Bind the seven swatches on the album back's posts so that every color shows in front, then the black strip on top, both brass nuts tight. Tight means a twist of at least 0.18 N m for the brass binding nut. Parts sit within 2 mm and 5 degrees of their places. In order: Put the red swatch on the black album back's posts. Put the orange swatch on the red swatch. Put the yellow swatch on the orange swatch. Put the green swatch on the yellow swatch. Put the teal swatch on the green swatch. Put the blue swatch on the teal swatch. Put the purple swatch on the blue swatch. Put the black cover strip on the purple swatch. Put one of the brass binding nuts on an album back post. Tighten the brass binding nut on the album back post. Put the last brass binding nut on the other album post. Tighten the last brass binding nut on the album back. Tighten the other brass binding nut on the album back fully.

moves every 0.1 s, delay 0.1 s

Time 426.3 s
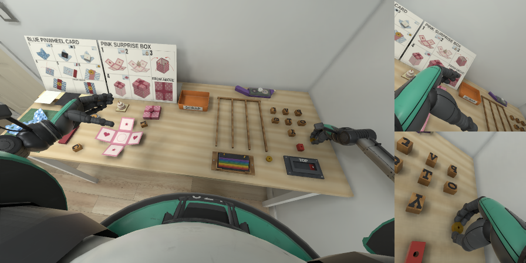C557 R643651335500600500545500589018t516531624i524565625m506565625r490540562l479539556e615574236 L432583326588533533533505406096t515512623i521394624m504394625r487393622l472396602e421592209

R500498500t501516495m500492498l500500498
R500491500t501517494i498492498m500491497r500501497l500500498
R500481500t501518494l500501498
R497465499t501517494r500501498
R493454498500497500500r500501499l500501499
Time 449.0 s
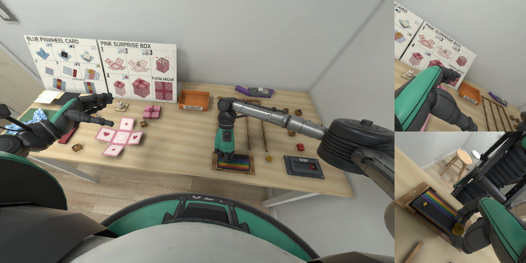C557 R531643313498600500509500400029t516525624i524569625m506569625r490540565l479539559e582567285 L432583325588533533533504406096t515512623i521394624m504394625r487393622l472396602e421592209

R500499501500475498500
R500500501
hold
hold
hold
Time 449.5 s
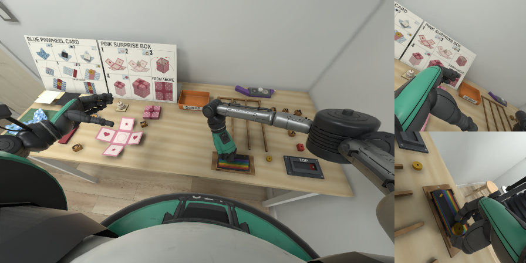C557 R531643314500600500550500413030t515524624i524569625m506569625r490540566l479539559e576565289 L432583326588533533533504406096t515512623i521394624m504394625r487393622l472396602e421592209

Rt500502500i500497500m500497500
Rt500505500i500495500m500495500
Ri500495500m500495500
R500500500500504500500t500504500m500499500
R501501499501523500500t501504499i500498499m500497499
R501502499501545501500t501511497i499495498m500494497r500500497l500500497
